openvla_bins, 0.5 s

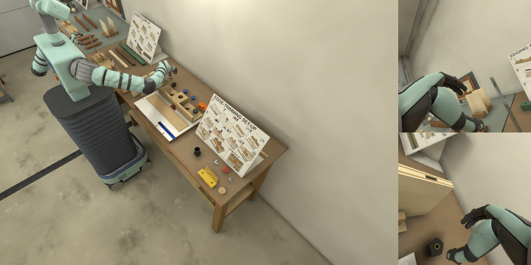R -193 -424 1685, 8 51 85, 36 -81 46, 52, tips 13 7 104, 20 71 105, 6 71 105. L -961 -764 1855, 50 -12 86, 0 99 14, 60, tips 12 -3 104, 18 -76 105, 4 -76 105. Base. Camera 1182, 0 -61 -80

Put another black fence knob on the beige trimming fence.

128 144 149 109 114 132 163 128 128 128 128 128 128 128 128 128 128 128 128 128 128 128 192 128 128 128 128 128 128 128 128 128 128 128 128
